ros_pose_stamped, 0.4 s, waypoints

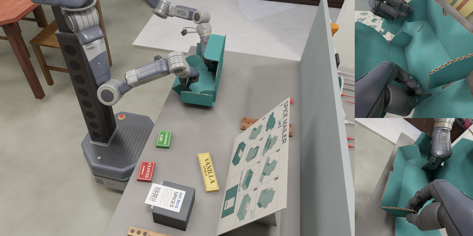R 451 -114 76, -4 2 -100, 25 97 1, 0, tips 14 39 125, 24 52 125, 6 56 125, -10 40 66, -21 39 60. L 526 111 46, 33 5 -94, -18 98 -1, 0, tips 12 -38 123, 24 -48 124, 6 -50 121, -10 -43 56, -22 -42 51. Base. Camera 698 -1132 942, -19 67 -72, 97 26 -1
right_pose: {position: {x: 0.4512, y: -0.1144, z: 0.0764}, orientation: {x: -0.125, y: -0.992, z: -0.005, w: 0.019}}
right_gripper: {position: 0.0003}
right_thumb: {thumb_x: 0.0143, thumb_y: 0.0388, thumb_z: 0.1249}
right_index: {index_x: 0.0239, index_y: 0.0524, index_z: 0.1253}
right_middle: {middle_x: 0.0063, middle_y: 0.0557, middle_z: 0.1251}
right_ring: {ring_x: -0.0102, ring_y: 0.0402, ring_z: 0.0662}
right_little: {little_x: -0.0213, little_y: 0.0390, little_z: 0.0597}
left_pose: {position: {x: 0.5260, y: 0.1112, z: 0.0457}, orientation: {x: -0.092, y: 0.981, z: 0.011, w: 0.170}}
left_gripper: {position: 0.0000}
left_thumb: {thumb_x: 0.0120, thumb_y: -0.0379, thumb_z: 0.1233}
left_index: {index_x: 0.0237, index_y: -0.0484, index_z: 0.1242}
left_middle: {middle_x: 0.0062, middle_y: -0.0501, middle_z: 0.1211}
left_ring: {ring_x: -0.0104, ring_y: -0.0428, ring_z: 0.0561}
left_little: {little_x: -0.0222, little_y: -0.0423, little_z: 0.0507}
base: {forward: 0.0000, left: 0.0000, turn_left: 0.000}

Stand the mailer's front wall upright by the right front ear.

right_pose: {position: {x: 0.4567, y: -0.1140, z: 0.0703}, orientation: {x: -0.124, y: -0.992, z: -0.006, w: 0.030}}
right_gripper: {position: 0.0000}
right_thumb: {thumb_x: 0.0205, thumb_y: 0.0764, thumb_z: 0.1036}
right_index: {index_x: 0.0197, index_y: 0.0362, index_z: 0.1168}
right_middle: {middle_x: 0.0050, middle_y: 0.0388, middle_z: 0.1155}
right_ring: {ring_x: -0.0101, ring_y: 0.0402, ring_z: 0.0611}
right_little: {little_x: -0.0203, little_y: 0.0390, little_z: 0.0564}
left_pose: {position: {x: 0.5286, y: 0.1145, z: 0.0331}, orientation: {x: -0.093, y: 0.984, z: 0.015, w: 0.154}}
left_thumb: {thumb_x: 0.0204, thumb_y: -0.0724, thumb_z: 0.1050}
left_index: {index_x: 0.0185, index_y: -0.0333, index_z: 0.1155}
left_middle: {middle_x: 0.0047, middle_y: -0.0359, middle_z: 0.1157}
left_ring: {ring_x: -0.0106, ring_y: -0.0431, ring_z: 0.0561}
left_little: {little_x: -0.0216, little_y: -0.0418, little_z: 0.0510}
